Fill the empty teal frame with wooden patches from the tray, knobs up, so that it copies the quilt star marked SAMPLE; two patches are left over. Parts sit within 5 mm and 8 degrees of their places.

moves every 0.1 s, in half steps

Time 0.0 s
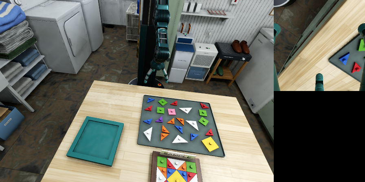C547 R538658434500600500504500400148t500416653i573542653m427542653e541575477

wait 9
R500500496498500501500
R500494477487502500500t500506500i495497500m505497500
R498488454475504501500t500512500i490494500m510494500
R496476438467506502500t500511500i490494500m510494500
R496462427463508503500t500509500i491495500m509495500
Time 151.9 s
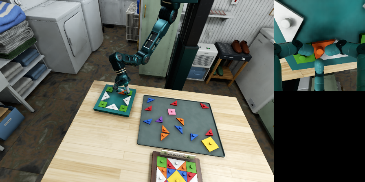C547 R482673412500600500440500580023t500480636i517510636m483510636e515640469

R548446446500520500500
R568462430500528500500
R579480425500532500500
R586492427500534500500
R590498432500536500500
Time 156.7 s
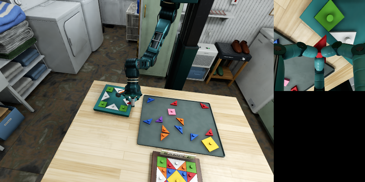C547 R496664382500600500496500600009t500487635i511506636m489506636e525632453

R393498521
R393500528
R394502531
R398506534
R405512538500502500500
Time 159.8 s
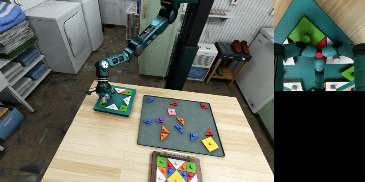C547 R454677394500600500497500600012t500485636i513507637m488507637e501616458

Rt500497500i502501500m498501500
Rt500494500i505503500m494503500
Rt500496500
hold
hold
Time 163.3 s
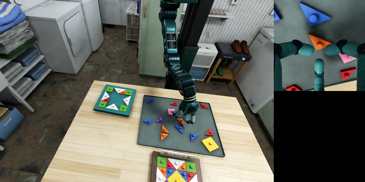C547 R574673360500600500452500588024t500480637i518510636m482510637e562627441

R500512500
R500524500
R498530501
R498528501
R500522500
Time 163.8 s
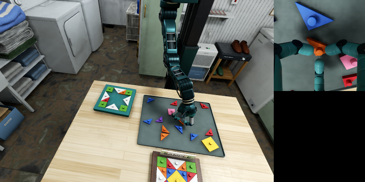C547 R574679360500600500452500588024t500480637i518510636m482510637e561628441

R501514502
R500506500
R500502500
hold
Rt500503500i498499500m503498500
Rt500505500i496497500m505497500
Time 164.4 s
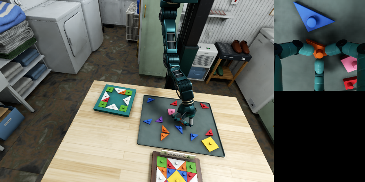C547 R574680360500600500452500588022t500482637i517510637m483510637e562628442

Rt500505500
Rt500505500i496497500m505497500
Rt500504500i496497500m505497500
Rt500504500i496497500m505497500
Rt500500499i499499499m501499499
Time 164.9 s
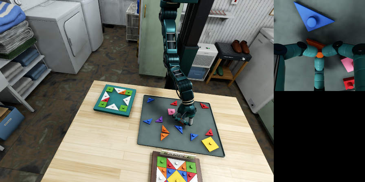C547 R574680360500600500452500588010t500487637i512507637m489507638e562628442

Rt500505495i492496493m508495493
Rt500510491i486492487m515492486
Rt500514490i482490484m518489483
Rt500513491
hold
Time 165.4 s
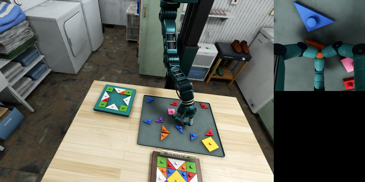C547 R574680360500600500452500588009t500488635i512507636m489506636e562628442

hold
R500480500
R494456500
R470434499
R439428497
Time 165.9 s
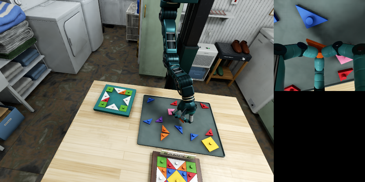C547 R570671360500600499452501588009t500488635i512507636m489506636e560627441

R408442500
R392466502
R383488508
R383494512
R383500518
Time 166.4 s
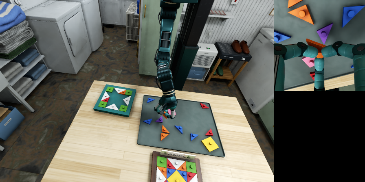C547 R542664362500600500452500588009t500488635i512507636m489506636e546625440

R383500523501502502500
R387500528
R389500533
R388500538
R390500544
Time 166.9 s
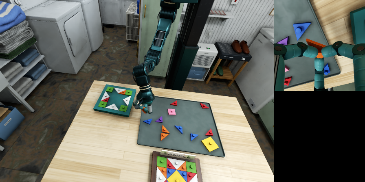C547 R513664370499600500453500588009t500488635i512507636m489506636e531625444

R392498547
R394500553
R396500558502502499500
R399500562
R403498565
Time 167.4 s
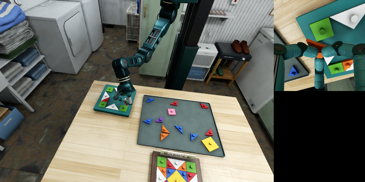C547 R486664384500600500454500589009t500488635i512507636m489506636e516624451

R406500569
R409500575
R412504578
R419512580
R428520574
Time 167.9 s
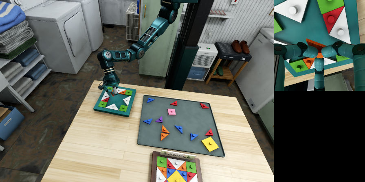C547 R464666404500600500454500589009t500488635i512507636m489506636e504624462

R448530556500502500500
R472532532
R490524514
hold
hold
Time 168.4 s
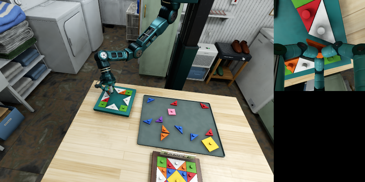C547 R458671410500600500455500589009t500488635i512507636m489506636e501626467

hold
R499506498500498500500
R499514498
R499516498
R500516500
R500514500
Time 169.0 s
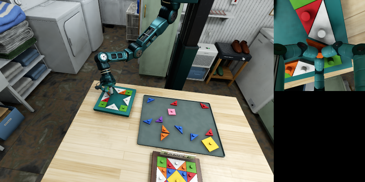C547 R458674410500600500454500589009t500488635i512507636m489506636e501626467

R500512500
R498510501
R496508501
R497506503
R496504501
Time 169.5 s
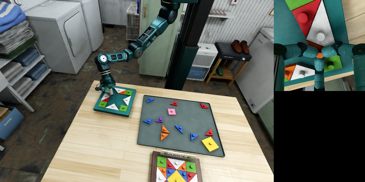C547 R458677410500600500454500589009t500488635i512507636m489506636e501626467

hold
R498500501
hold
hold
Rt500506496i490494493m510494492
R498498501t500500499i499500500m501500500
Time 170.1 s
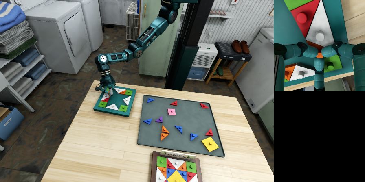C547 R458677410500600500454500589009t500488636i512507636m489506636e501626467

Rt500499500i501500500m499500500
R500498500t500498500i502501500m498501500
R500498500t500498500i502501500m498501500
Rt500497500i502501500m498501500
R500498500t500494500i505503500m495503500
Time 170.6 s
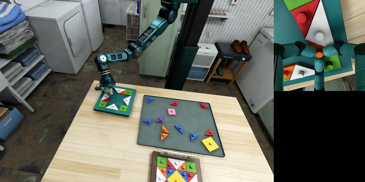C547 R457676410500600500454500589015t500484636i514508636m487508637e501625467

Ri503502500
hold
hold
R499478503i501500500
R494456507500504500500t500500501
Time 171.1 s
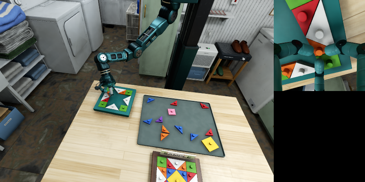C547 R457674411500600500454500589024t500480636i517510636m483510636e501625467

R472442521500516500500
R451448540500530500500
R437464554500538500500
R432482558500540500500
R433494561500540500500
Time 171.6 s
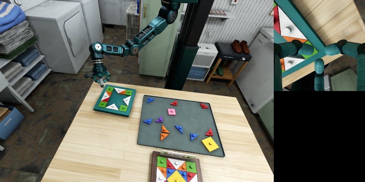C547 R444664422500600500481500598024t500480637i518510636m483510636e495623472

R436498563500540500500
R441500565500538500500
R445500564500536500500
R458500552501530502500
R471500537501520502500
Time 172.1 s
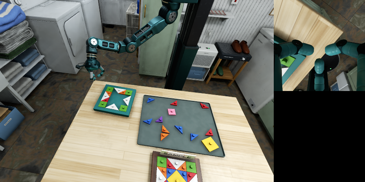C547 R431664437500600500511500599024t500480637i518510636m483510636e491623481

R487500518500510500500
R494500507
hold
hold
hold
B500500506
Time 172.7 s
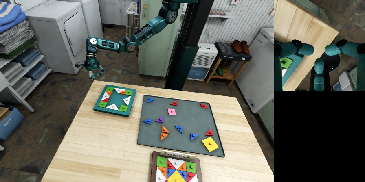C547 R429664438500600500514500599024t500480637i518510636m483510636e490623482

B500500517
B499500532
R503500497 B499500544
B499500555
R503500497 B500500564
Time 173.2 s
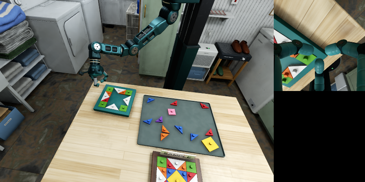C547 R442664418500600500500500600024t500480637i518510636m483510636e495623472

B499500572
B499500577
B499500581
R502498499 B500500581
B500500581
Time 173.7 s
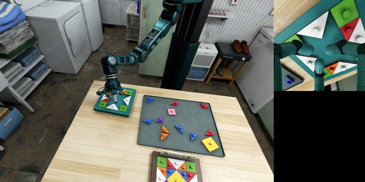C547 R474664384500600500472500596024t500480637i518510636m483510636e509623451

B500500577
B499500572
B499500563
B500500554
B500500542
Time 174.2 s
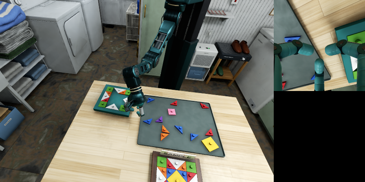C547 R506664364500600500451500587024t500480637i518510636m483510636e527623436

R496500501 B500500531
B500500517
R496500501 B501500508
R496500501 B501500510
B502500522
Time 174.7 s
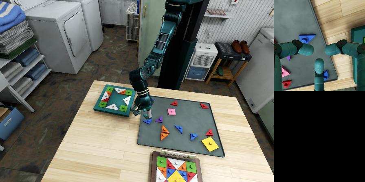C547 R514664360500600500446500584024t500480637i518510636m483510636e532623433

R502500499 B503500537
B504500549
B505500560
R504500499 B506500568
B506500575
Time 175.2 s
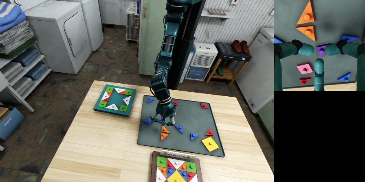C547 R544664349500600500430500572024t500480637i518510636m483510636e545623425

B506500580
B507500582
B507500583
R500500500 B507500581
B506500577
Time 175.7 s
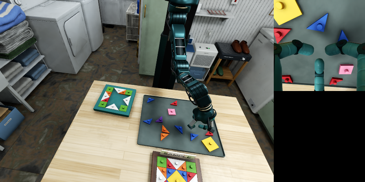C547 R590664343500600500413500550024t500480637i518510636m483510636e569623416

B506500570
B505500562
B504500551
R497500499 B503500539
B503500525
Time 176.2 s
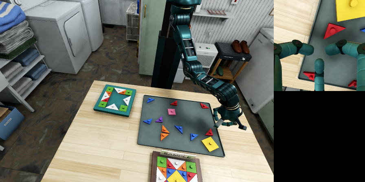C547 R620664347500600500405500532024t500480637i518510636m483510636e587623415

R496498500 B502500512
R496500500
R496500500
hold
hold
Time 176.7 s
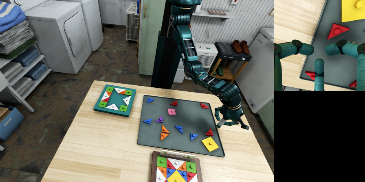C547 R621664347500600500405500531024t500480637i518510636m483510636e589623415

hold
R482500492500508500500 B500500500
R461500483500518500500
R439500474500528500500
R427500470500534500500
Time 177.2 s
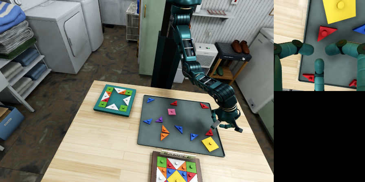C547 R612664343500600500410500544024t500480637i518510636m483510636e585623414

R418500471500536500500
R415500472500538500500
R414500475500538500500
R412500477500538500500
R412500482500536500500
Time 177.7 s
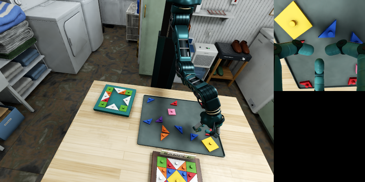C547 R590664337501600500430500571024t500480637i518510636m483510636e575624413

R411500484501536502500
R411500486499538503500
R410500489498538501500
R410502493500536500500
R407502497500536500500
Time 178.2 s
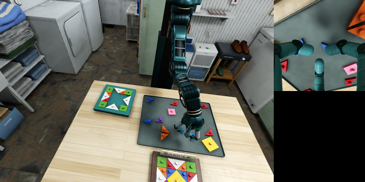C547 R567665334501600500457500590024t500480637i518510636m483510636e566624413

R406504501501538502500
R407508503501538502500
R413518507500536500500
R419528507500532500500
R445536508501522502500
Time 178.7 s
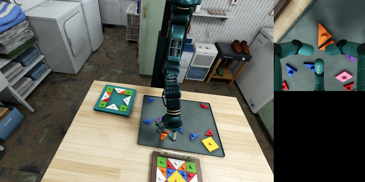C547 R544669335501600500487500599024t500480637i518510636m483510636e556625415

R472536504499512503500
R490524502
hold
hold
hold
R502512499
